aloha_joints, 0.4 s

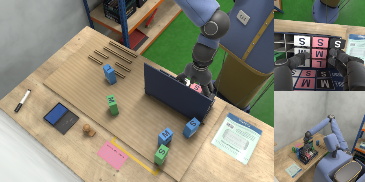R joints 125 17 -108 125 -64 23 92, 545 49 1052, -1 2 -100, -29 96 2, 63, tips 0 -44 176, 15 41 178, -15 41 178. Torso joints 648. Base. Camera 1016 328 1916, -28 -43 -86, -80 60 -5
[2.178, 0.297, -1.883, 2.185, -1.114, 0.403, 1.599, 0.41, 0.000, -0.044, 0.176, 0.015, 0.041, 0.178, -0.015, 0.041, 0.178, 0.648, 0.000, 0.000, 0.000]

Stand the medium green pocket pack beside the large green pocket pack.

[2.299, 0.318, -1.851, 2.140, -1.133, 0.562, 1.286, 0.43, 0.000, -0.045, 0.177, 0.015, 0.042, 0.178, -0.015, 0.044, 0.178, 0.647, 0.000, 0.000, 0.000]
